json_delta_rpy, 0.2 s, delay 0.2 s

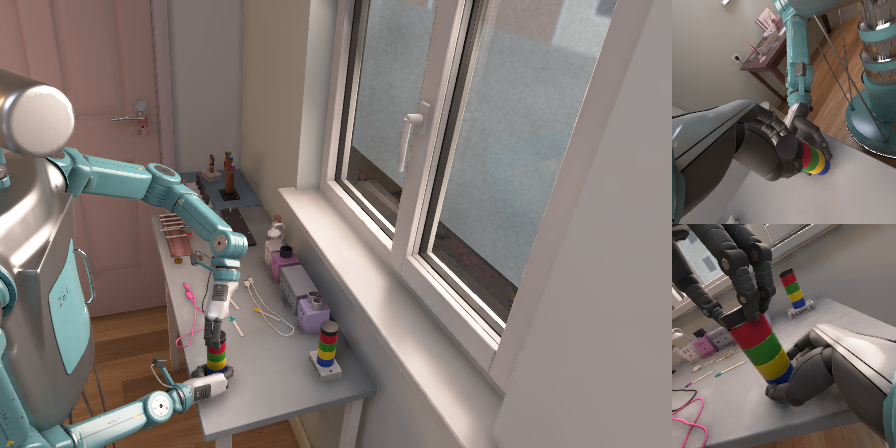R 403 99 14, 18 91 -38, 98 -19 0, 23, tips 15 21 124, 14 73 125, 6 45 63. L 404 102 117, 0 1 -100, 21 98 1, 36, tips 16 -22 124, 24 -73 125, 5 -74 125. Base. Camera 376 -864 980, 25 84 -49, 97 -23 11

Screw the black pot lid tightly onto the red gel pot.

{"right": {"grip": 0.09}, "left": {"position": {"x": 0.2, "y": 0.5, "z": 0.8}, "rotation": {"roll": 0.2, "pitch": 0.2, "yaw": -23.1}, "grip": 0.23}}
